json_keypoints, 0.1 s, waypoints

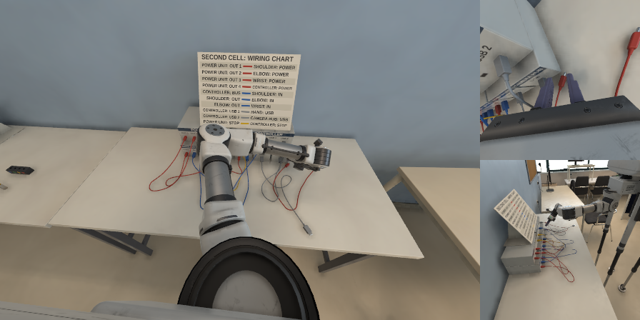R 774 -200 58, 61 14 -78, -20 -92 -32, 27. Base. Head 5 49. Camera 248 7 636, 66 6 -75, 9 -100 0
{"arm": {"points": [700.8, -216.2, 151.3, 778.8, -178.2, 65.2, 769.2, -221.4, 50.1]}, "base": [0.0, 0.0, 0.000], "head": [0.090, 0.849]}

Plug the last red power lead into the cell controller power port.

{"arm": {"points": [705.2, -217.0, 140.5, 781.1, -175.2, 54.2, 772.6, -218.3, 38.5]}, "base": [0.1, -0.3, 0.000], "head": [0.075, 0.850]}
